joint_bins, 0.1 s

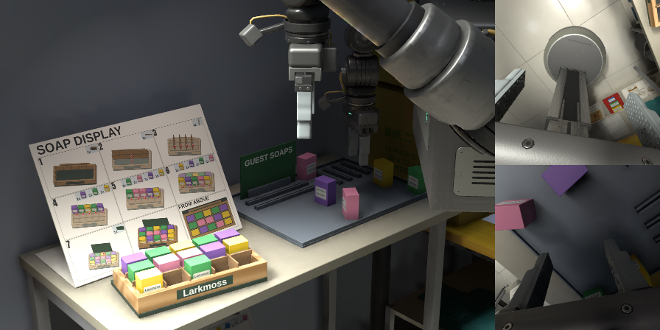R joints 95 105 -119 114 -68 -10 -103, 218 -606 122, 1 0 -100, 35 -94 0, 58. L joints 128 9 -86 132 -69 34 -140, 313 51 428, 0 0 -100, 0 -100 0, 110. Torso joints 880. Base. Camera 259 1253 821, 11 -92 -36, -99 -11 -2

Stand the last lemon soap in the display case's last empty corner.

127 135 129 114 132 132 95 135 128 128 128 128 128 128 128 255 128 128 128 128
